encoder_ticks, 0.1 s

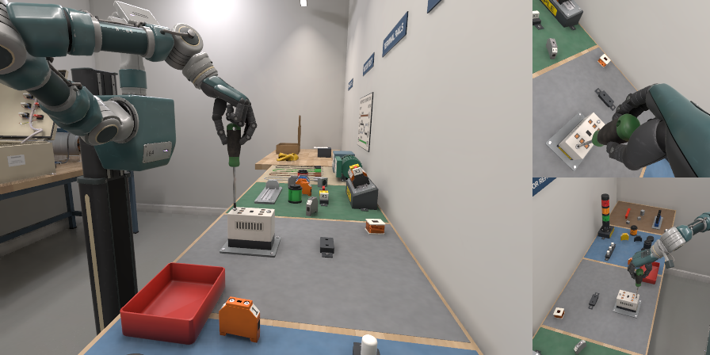R joints 139 62 -113 130 92 -67 47, 431 -132 259, 2 -3 -100, 93 38 1, 24, tips 15 27 124, 24 67 125, 6 65 125, -11 43 56, -22 42 51. Torso joints 598. Base. Camera 713 -770 302, -30 94 -19, 95 30 0
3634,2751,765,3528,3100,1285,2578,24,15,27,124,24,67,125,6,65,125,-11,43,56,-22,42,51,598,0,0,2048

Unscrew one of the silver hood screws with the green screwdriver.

3547,2801,823,3462,3261,1349,2171,9,18,50,117,21,51,120,6,58,123,-11,44,56,-22,42,50,598,0,0,2048
